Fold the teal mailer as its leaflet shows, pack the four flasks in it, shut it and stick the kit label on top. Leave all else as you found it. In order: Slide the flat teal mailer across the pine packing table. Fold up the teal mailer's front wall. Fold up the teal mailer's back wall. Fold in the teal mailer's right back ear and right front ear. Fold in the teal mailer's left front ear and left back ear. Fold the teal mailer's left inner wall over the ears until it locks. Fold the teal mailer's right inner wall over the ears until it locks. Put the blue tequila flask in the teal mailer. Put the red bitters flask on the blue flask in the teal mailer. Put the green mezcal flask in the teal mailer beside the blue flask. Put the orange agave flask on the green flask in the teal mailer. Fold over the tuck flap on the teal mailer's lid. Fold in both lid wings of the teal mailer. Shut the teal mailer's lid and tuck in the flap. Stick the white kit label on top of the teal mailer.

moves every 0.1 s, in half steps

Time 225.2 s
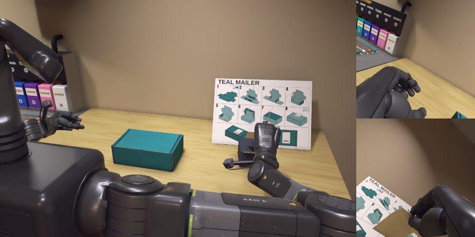C523 R569606456525537589510407536000t515542624i522552626m504552626r488547620l473549609e562586331 L401611494570547553553516416031t515476625i521430626m504430626r488430622l472427609e312612414

hold
R497498500
hold
hold
R497498500t502518492i498486494m501493496
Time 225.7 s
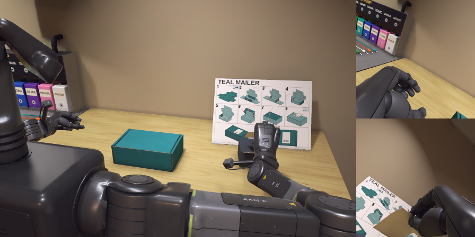C523 R569606456525537589510407536000t515542624i522552626m504552626r488547620l473549609e562586331 L401611494570547553553516416031t515476625i521430626m504430626r488430622l472427609e312612414

hold
hold
R451494515500502500500 L544496511494512519500t500499500i500502500m500502500r500502500l501502500
R402490530500504500500e502508545 L593492520489524539500t500497500i500504500m500504500r500503500l501503500
